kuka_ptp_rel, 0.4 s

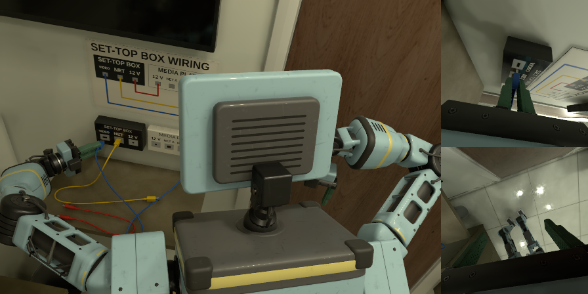R joints 153 54 -88 135 -55 96 -72, 311 -207 243, 1 0 -100, -42 -91 0, 110. L joints -58 126 53 58 35 65 -30, 666 369 139, 51 -86 0, 1 0 100, 11. Torso joints 377. Base. Camera -306 238 1010, 72 -22 -66, -19 -98 11

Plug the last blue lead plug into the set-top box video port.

R: PTP_REL {A1 -0.05, A2 0.04, A3 -0.03, A4 -0.05, A5 -0.06, A6 0.02, A7 -0.09}
L: PTP_REL {A1 -0.29, A2 0.81, A3 0.13, A4 -1.16, A5 0.18, A6 0.26, A7 0.37}
L: GRIP(0.5)
